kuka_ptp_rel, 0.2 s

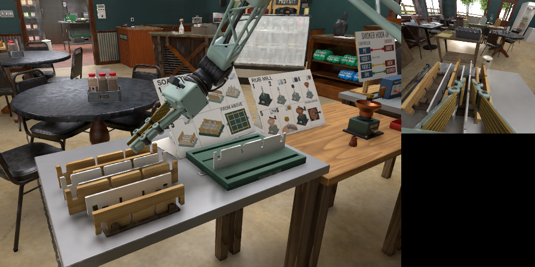R joints 4 55 85 62 68 45, 918 208 134, -2 82 -57, 100 2 -1, 16. Torso joints 146. Base. Camera 117 481 510, 78 -49 -38, -52 -85 1

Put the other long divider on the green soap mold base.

PTP_REL {A1 -1.98, A2 0.57, A3 -0.40, A4 1.38, A5 -1.21, A6 0.42}
